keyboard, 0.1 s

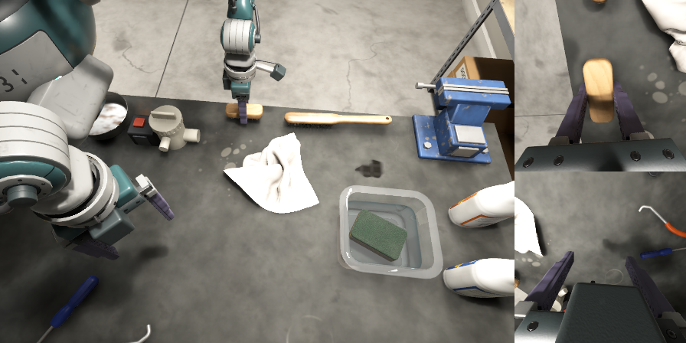R -174 408 104, 0 100 0, -78 0 -63, 80. L -40 602 467, 0 100 0, -7 0 -100, 35. Camera 1411, -1 90 44, 100 1 0

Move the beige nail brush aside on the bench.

L> f3 w2 x35
